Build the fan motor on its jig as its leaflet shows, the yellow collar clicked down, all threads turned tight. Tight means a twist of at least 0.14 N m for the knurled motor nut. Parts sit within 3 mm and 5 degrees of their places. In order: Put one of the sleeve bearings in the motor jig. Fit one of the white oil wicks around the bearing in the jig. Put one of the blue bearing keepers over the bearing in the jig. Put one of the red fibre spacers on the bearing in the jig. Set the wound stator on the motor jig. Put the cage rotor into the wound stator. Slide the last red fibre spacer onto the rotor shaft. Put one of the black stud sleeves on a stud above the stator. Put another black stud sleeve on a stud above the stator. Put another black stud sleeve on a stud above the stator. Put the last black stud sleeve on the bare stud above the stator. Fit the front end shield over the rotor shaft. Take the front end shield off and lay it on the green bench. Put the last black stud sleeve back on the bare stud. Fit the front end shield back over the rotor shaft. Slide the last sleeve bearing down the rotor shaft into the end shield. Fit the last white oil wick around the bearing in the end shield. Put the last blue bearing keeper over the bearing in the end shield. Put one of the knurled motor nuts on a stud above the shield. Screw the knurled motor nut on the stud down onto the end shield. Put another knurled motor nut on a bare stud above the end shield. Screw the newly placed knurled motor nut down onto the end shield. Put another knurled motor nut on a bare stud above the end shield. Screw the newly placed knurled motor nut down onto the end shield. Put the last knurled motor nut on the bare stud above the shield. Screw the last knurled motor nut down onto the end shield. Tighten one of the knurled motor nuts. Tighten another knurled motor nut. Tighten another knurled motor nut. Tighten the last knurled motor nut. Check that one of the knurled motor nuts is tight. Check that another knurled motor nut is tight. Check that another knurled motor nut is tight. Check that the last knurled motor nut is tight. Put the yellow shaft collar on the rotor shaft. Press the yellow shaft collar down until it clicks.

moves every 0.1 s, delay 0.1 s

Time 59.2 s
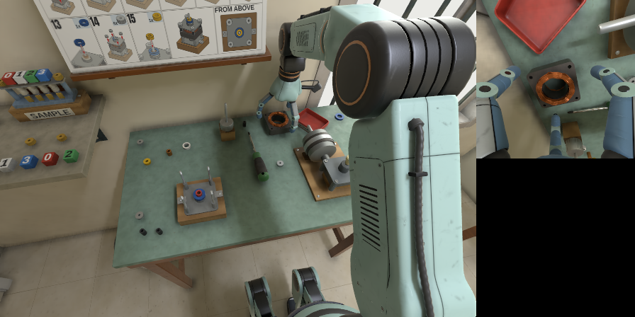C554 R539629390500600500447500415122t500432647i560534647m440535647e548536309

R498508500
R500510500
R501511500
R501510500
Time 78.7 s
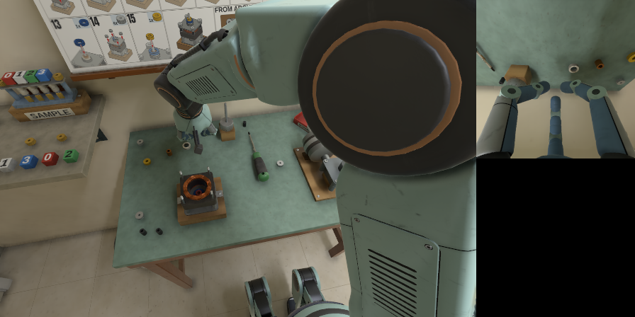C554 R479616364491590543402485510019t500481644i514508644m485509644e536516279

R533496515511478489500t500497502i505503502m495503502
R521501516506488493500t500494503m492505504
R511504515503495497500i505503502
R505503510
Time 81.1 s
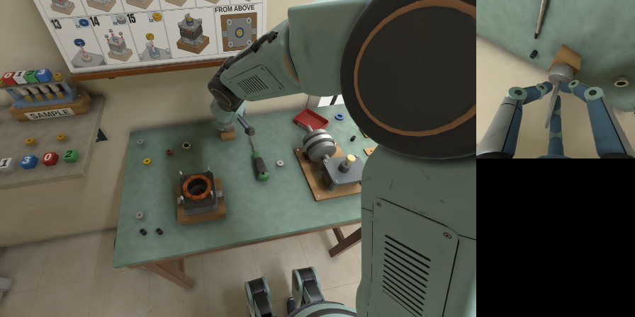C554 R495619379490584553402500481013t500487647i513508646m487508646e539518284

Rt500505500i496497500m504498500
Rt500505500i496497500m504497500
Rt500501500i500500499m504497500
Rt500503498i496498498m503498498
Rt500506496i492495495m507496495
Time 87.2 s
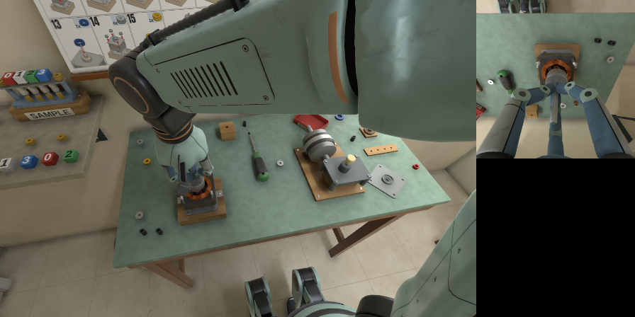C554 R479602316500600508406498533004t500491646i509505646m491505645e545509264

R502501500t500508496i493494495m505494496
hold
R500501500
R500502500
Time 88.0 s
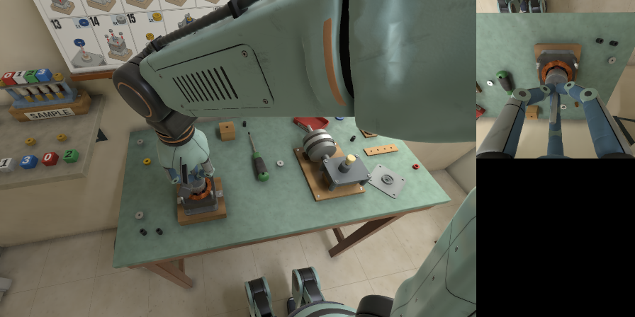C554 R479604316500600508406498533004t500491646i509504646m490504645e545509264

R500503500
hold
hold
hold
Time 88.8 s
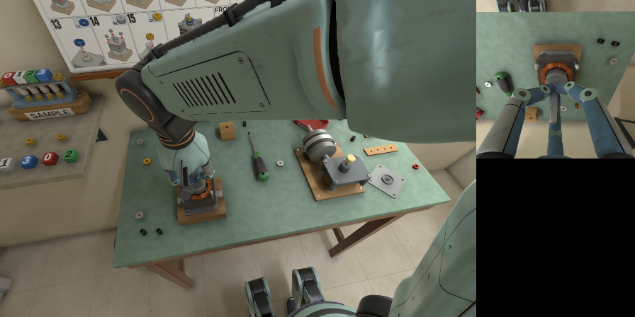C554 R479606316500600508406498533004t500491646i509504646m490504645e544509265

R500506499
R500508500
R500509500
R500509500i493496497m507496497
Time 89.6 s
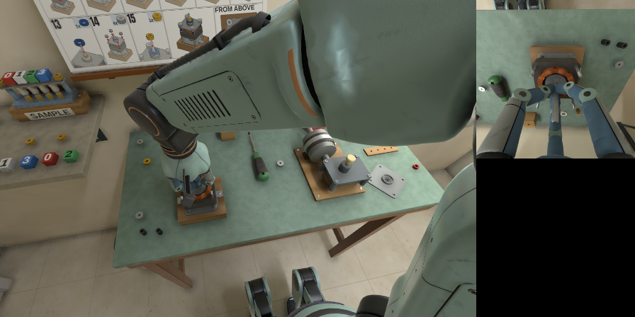C554 R479613316500600508406498533004t500492646i508503646m490505646e542510267

R500502499
R500501500t500506497i495498497m506496496
Rt500502499i498499499m502499499
Rt500499500i501500500m499501500
Rt500496500i503502500m497502500
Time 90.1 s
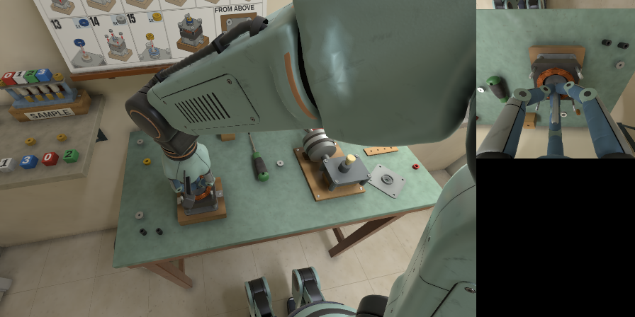C554 R479613316500600508406498533005t500491646i509503646m489505646e541510267

Rt500495500i505503500m496503500
Rt500492500i507505500m494504500
Ri505504501m497502501
hold
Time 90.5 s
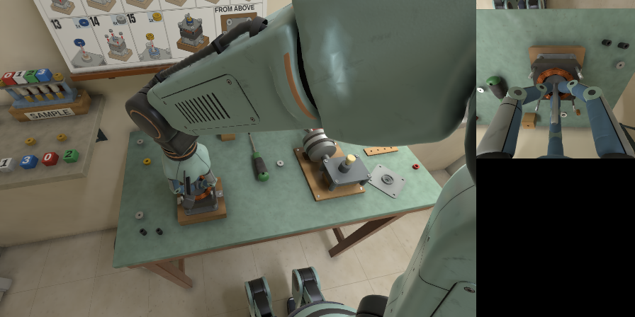C554 R479613316500600508406498533018t500483646i515507646m484509646e541510267

hold
hold
R500488500
R500475500
R500465500
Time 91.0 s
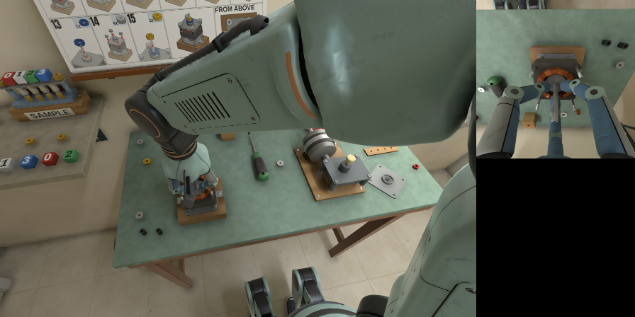C554 R479610316500600508406498533020t500482646i516508647m484509647e543509265

R501462501t500497500i502502500m498502499
R507471503
R516483506
R533493512
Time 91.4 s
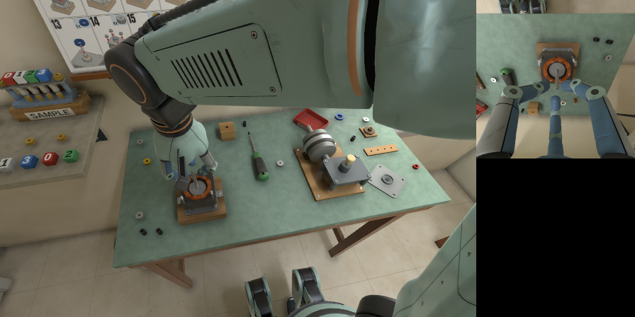C554 R481596317500600508405497533024t500480646i517510647m483510646e548508262

R548499518
R557501521499500500500
R560503521
R562505521499501499500
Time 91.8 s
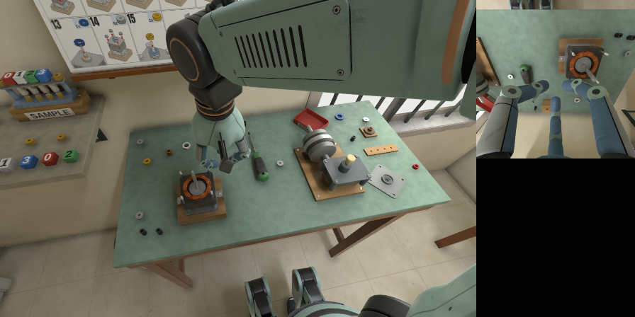C554 R502596325499600507405497533025t500479646i518510647m482510646e555506255

R564506520
R563507519
R563507519499500499500
R563508519
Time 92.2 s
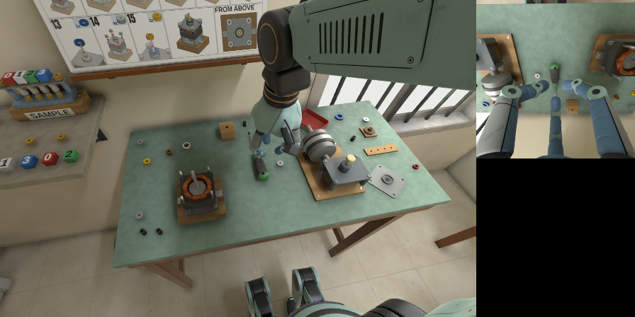C554 R529598333500600506406497533026t500479646i518510647m482510646e555505253

R564509518
R565510516499500499500
R565510515
R565511514
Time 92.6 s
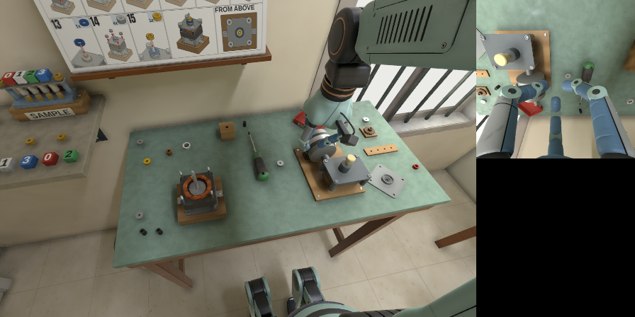C554 R557602341499600505406498533026t500479646i518510647m482510646e554507259

R565512513500500499500
R565513512499500499500
R565514511
R565516509499500499500
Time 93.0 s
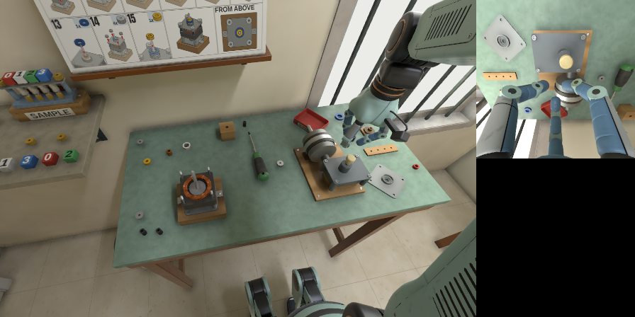C554 R584607346499600503406498533026t500479646i518510647m482510646e559510271

R565517507
R565518505499500499500
R565519503
R564522501499500499500
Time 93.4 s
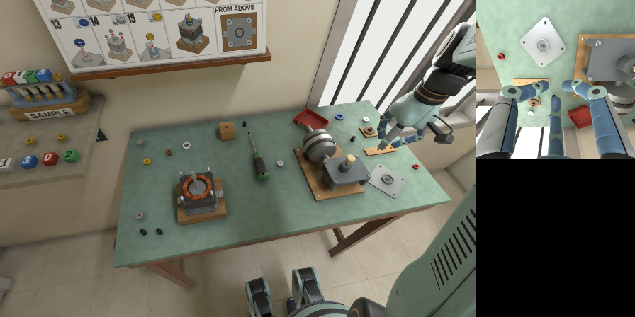C554 R612614348499600502406499533026t500479646i518510647m482510646e571516283

R561524499
R554527496499500499500
R544527495
R528526496
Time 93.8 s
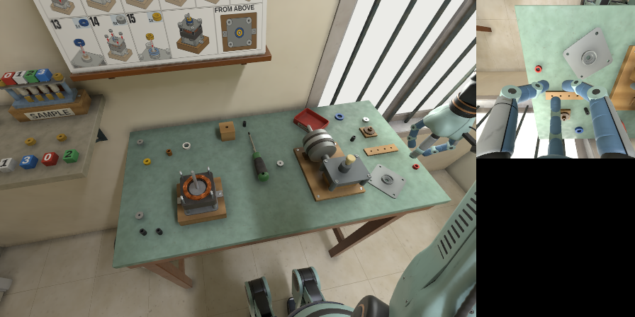C554 R636624347499600500406499533026t500479646i518510647m482510646e585525290

R513522498
R504513499
hold
hold
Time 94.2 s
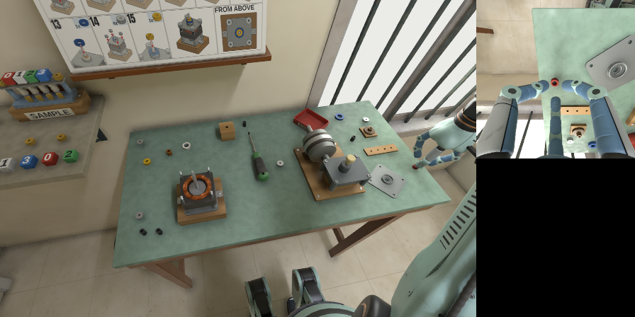C554 R642632346500600500406500533026t500479646i518510647m482510646e588527292

hold
R500507501
R501513501
R501515501
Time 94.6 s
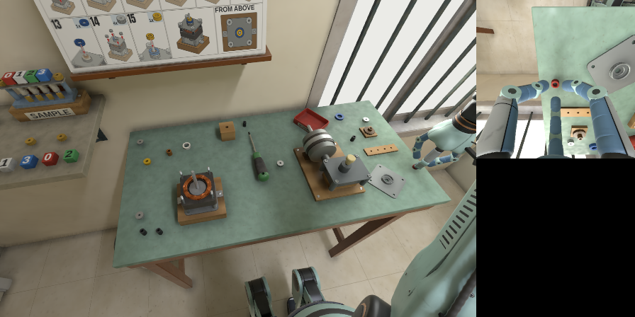C554 R642634347500600500406500533026t500479646i518510647m482510646e589529293

R500513500
R500510500
R500507500
hold
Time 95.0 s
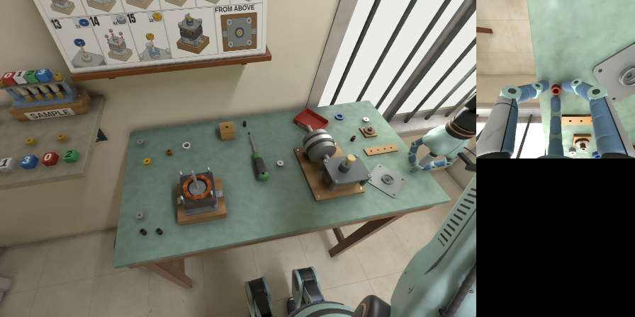C554 R643639347500600500406500533025t500479646i517510646m482510646e590530295

Rt500504500i496498500m503498500
hold
hold
Rt500504500i496498500m504498500
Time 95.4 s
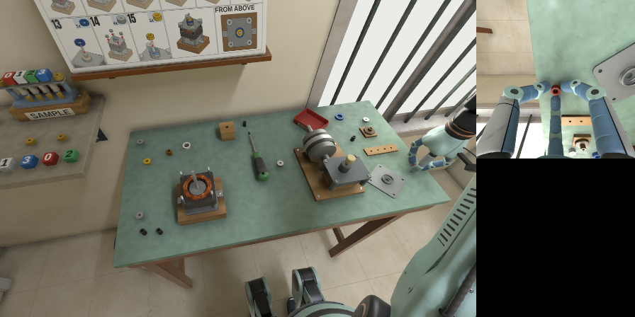C554 R643639347500600500406500533019t500483646i515509646m485509646e590530295

Rt500504500i496498500
Rm503498500
Rt500504500i496498500m504498500
Rt500501499i498499499m502499499
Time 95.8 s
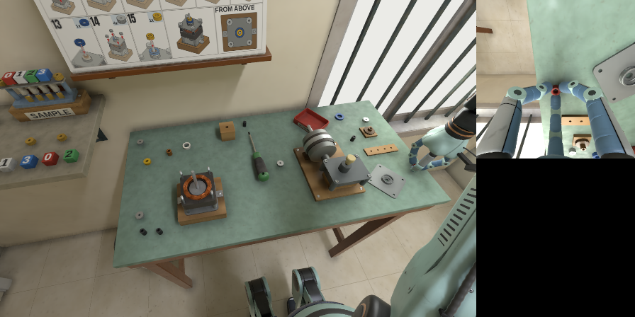C554 R643638347500600501406500533014t500486647i513508647m487508647e590530295

Rt500501499
R500500500i498499498
R500495499i498499499m502499499
R500488499
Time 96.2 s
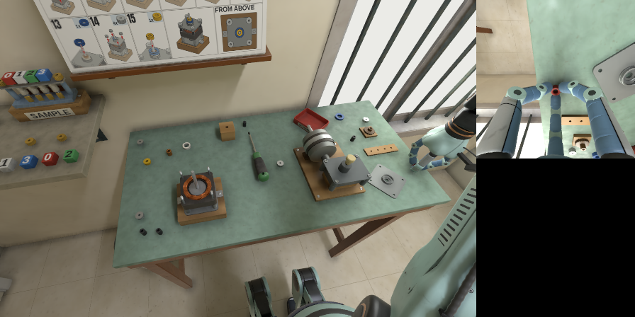C554 R642638347500600500406500533014t500485646i513507646m487508646e590530294

R500484500
R501488501
hold
R500500500
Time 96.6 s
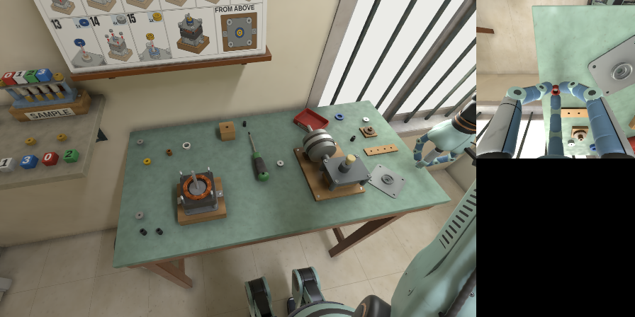C554 R643633347500600500406500533014t500485646i513507646m487508646e589528293

hold
R499498500
R495491501
R488484501
R473478502499502500500
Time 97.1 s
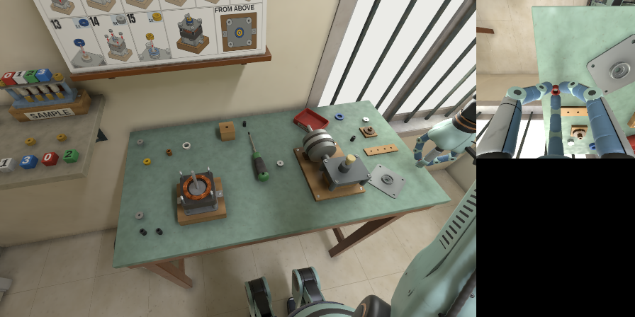C554 R641631347500600500406500533014t500485646i513507646m487508646e586526292

R459476502499504500500
R448477502500504500500
R442478501500505501500
R441480500500505501500
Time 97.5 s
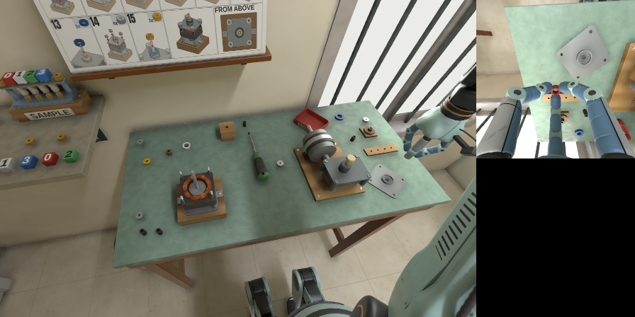C554 R623621348501600500407501538014t500485646i513507646m487508646e573518285

R439481499500505501500
R440482498499506501500
R440483497499506501500
R440483495500505500500
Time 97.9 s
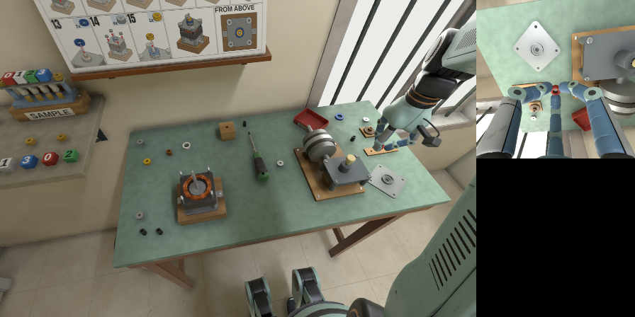C554 R596613347500600500411500546014t500485646i513507646m487508646e561512275

R439483494500505500500m502498499
R439484493500506501500
R439485492500506501500
R439485491500506501500m502499499
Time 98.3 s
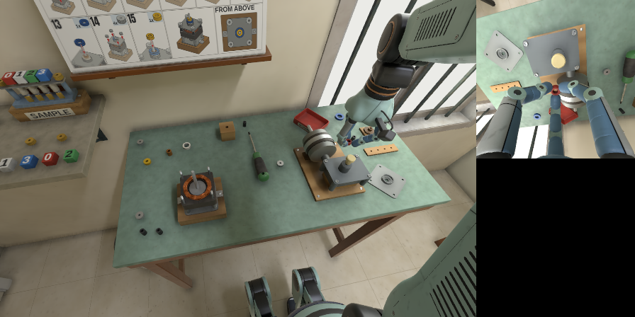C554 R570605344501600500415501553014t500485646i513507646m487507646e555508264

R440486489499506501500
R440486488499505501500
R439486487500505501500
R439486486500506501500
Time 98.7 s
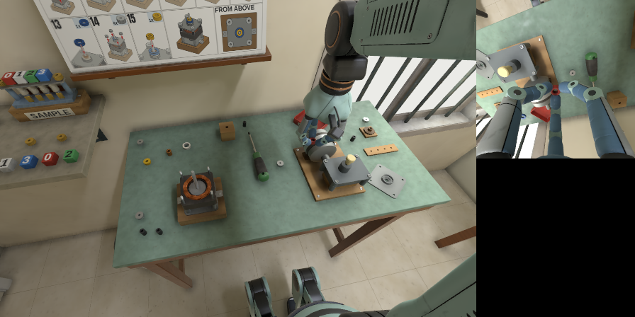C554 R544599339501600500420501560014t500485646i513507646m487507646e554506257

R440486485500506501500
R440488484499506501500
R439488482499506501500
R439489481500505501500
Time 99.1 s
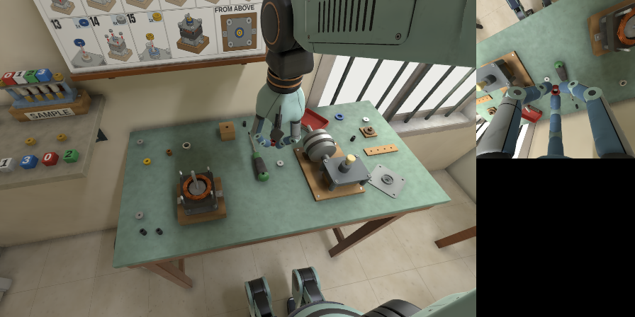C554 R518593332501600500426501567014t500485646i513507646m487507646e554506257

R440490480500505501500
R442492479500505502500
R444495478499505501500
R451500480499505501500
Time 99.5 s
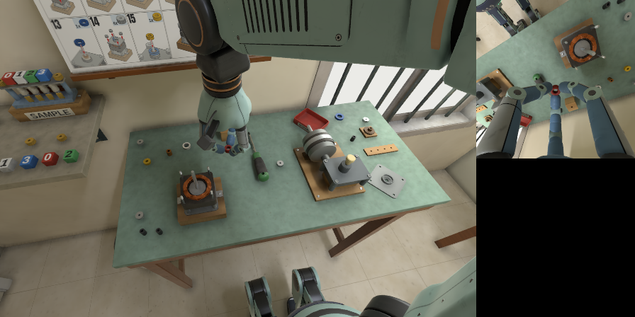C554 R493589323501600501431500572014t500485646i513507646m487507646e550507261

R461506483500504501500
R477511490
R490514496
R497510499499500501500
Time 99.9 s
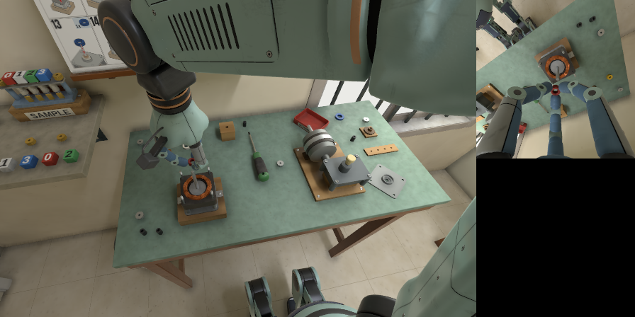C554 R479592317501600501434500575014t500485646i513507646m487507646e545509264

hold
R500501500
hold
R500501500
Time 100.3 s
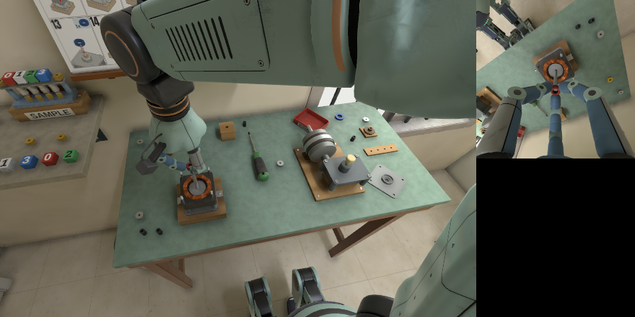C554 R479594316500600500434500575014t500485646i513507646m487507646e545509265

R500504500
R501508500
R501509500
R500506500
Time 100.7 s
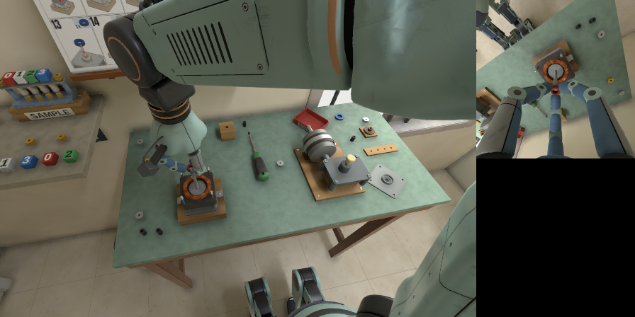C554 R479596316500600500434500575014t500485646i513507646m487507646e544509265

R500505500
R500505500
R500510500
R500516500
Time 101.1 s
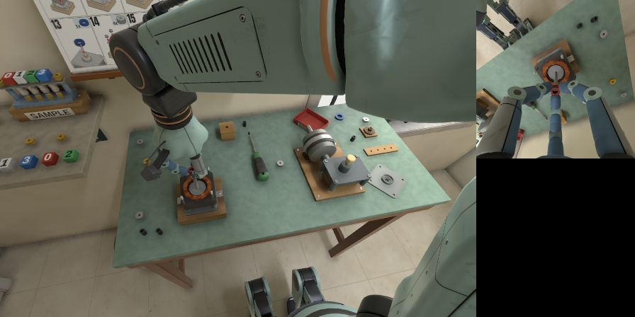C554 R479599316500600500434500575014t500485646i513507646m487507646e543509266

R500520500
R500520499
R500519499
R500519500
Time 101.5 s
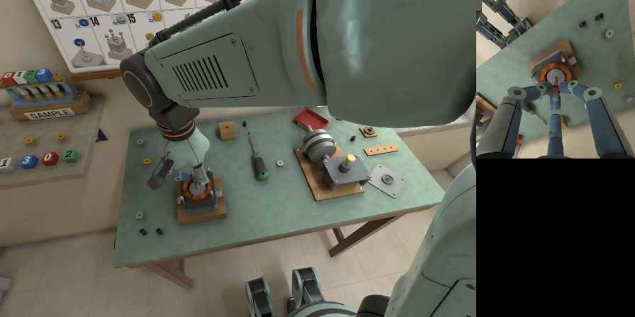C554 R479607316500600500434500575014t500485646i513507646m487507646e541510267

R500519500
R500518500t500502499i499498499
R500513500
R500507500
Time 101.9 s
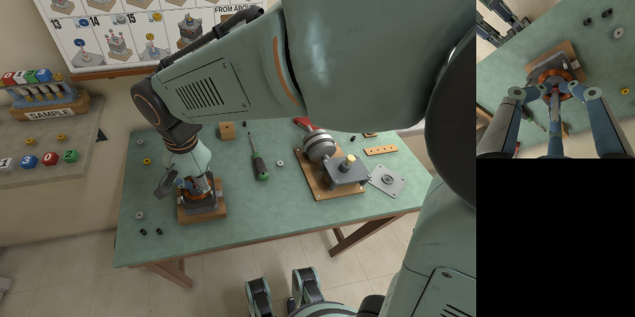C554 R479615316500600500434500575014t500485646i513507646m487507646e539511270

hold
Rt500501500i499499500
Ri499500500m501500500
Rt500499500i501501500m499501500
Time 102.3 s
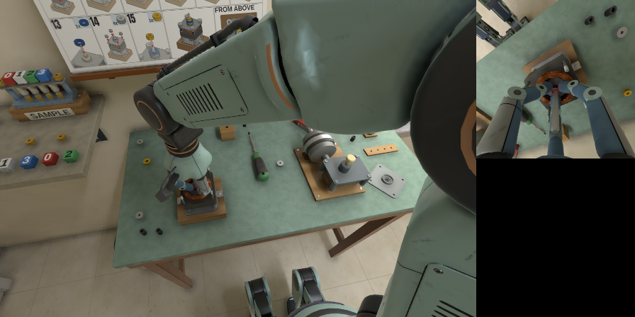C554 R479616316500600500434500575014t500485646i513507646m487507646e539512270

Rt500497500i503502500m497501500
hold
hold
hold
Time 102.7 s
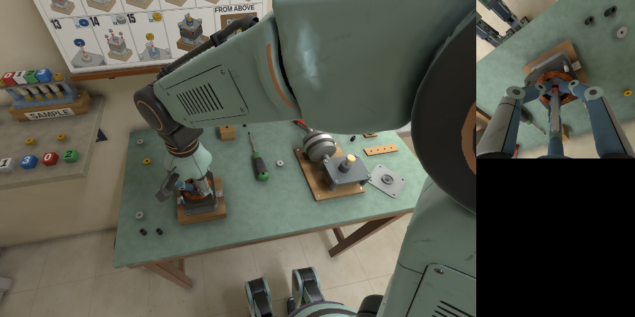C554 R479616316500600500434500575017t500484646i514508645m485508646e539511270

hold
R500489500t500498500i503501501
R500477500
R500466500t500499500m500501500
R499461500i499501500
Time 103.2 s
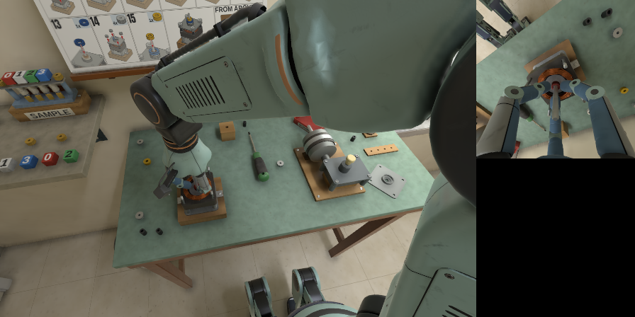C554 R479609316500600500434500575020t500482646i516508646m484508646e542510267

R498464499t500500501i500501501
R495473496500499500500m499500501
R485487488500495500500
R475501479500490500500
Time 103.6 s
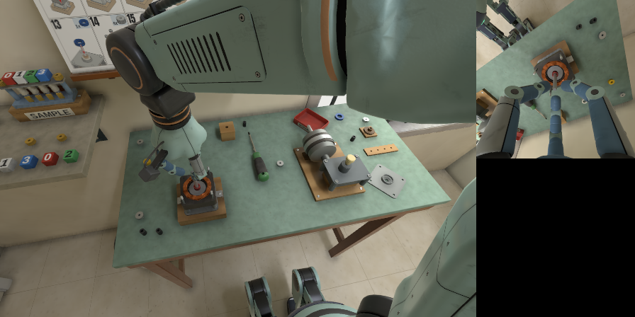C554 R477596315500600500433500574022t500482647i517509647m484509646e544509265

R469519475500486500500
R469535474500482500500
R471545475500480500500
R474550477500480500500
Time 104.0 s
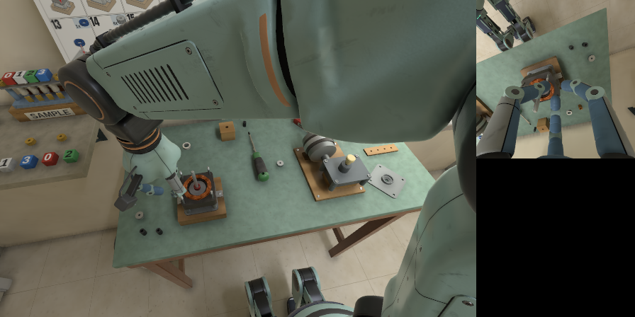C554 R464606304500600500418500557022t500482647i517509647m484509647e534512267

R477547481499482501500
R481540484499484501500
R489530490500490501500
R495522495500496501500
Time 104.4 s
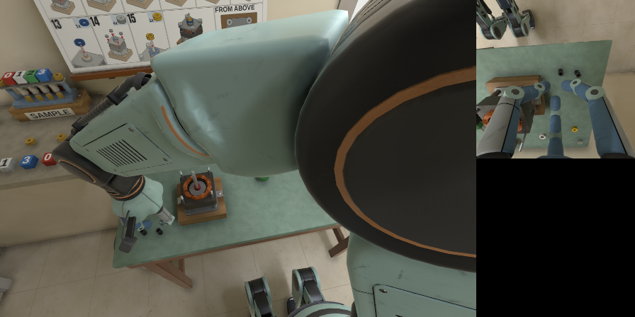C554 R455625296500600500406500535022t500482647i517509647m484509647e524517270

R498512498500499500500
hold
hold
hold
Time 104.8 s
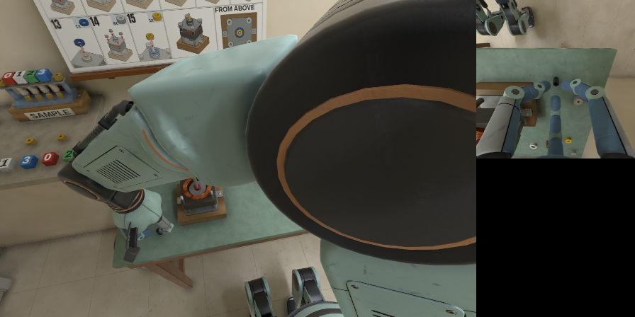C554 R454629296500600500406500533022t500482647i517509647m484509647e522518271

R500506501
R500513500
R499515500
R500512500
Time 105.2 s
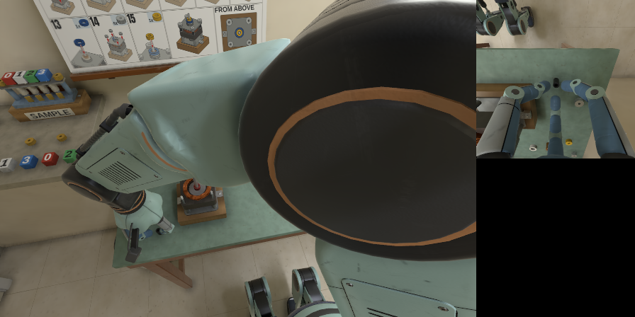C554 R454633296500600500406500533022t500482647i517509647m484509647e520519272

R500509500
R500507500
hold
hold
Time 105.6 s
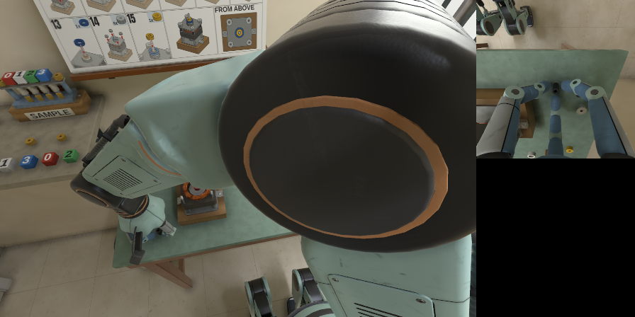C554 R454637296500600500406500533022t500482647i517509647m484509647e518520273

Rt500506500i494497500m505497500
hold
Rt500506499i494497499m505497499
Rt500506499i494496499m506497499
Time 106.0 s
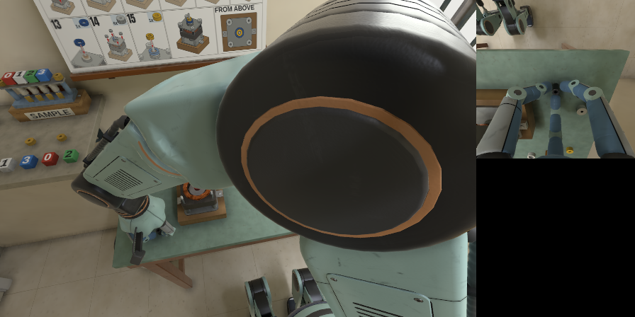C554 R454636296500600500406500533012t500487647i512507647m487507647e518520273

Rt500505500i496498500m503499500
Rt500502499i496498498m504498498
hold
R500497500
